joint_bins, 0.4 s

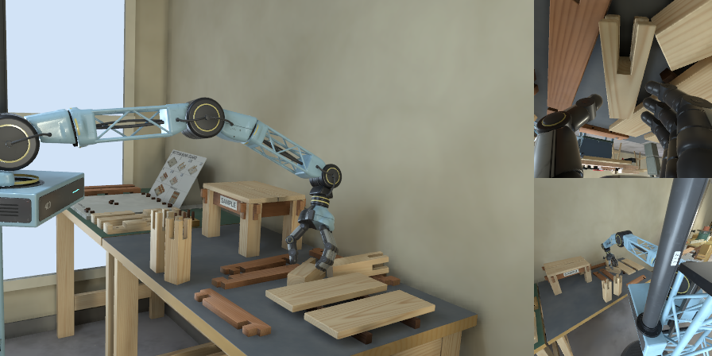R joints -26 77 -7 41 -7 81 53, 859 269 79, -18 -34 -92, 89 -46 0, 69, tips 0 -47 176, 30 45 178, 0 45 178, -30 46 178. Torso joints 638. Base. Camera 638 -1277 565, 5 99 -15, 100 -4 5

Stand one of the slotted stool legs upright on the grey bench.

128 138 128 121 128 125 129 117 128 128 128 128 128 128 128 128 128 128 128 128 128 128 128 128
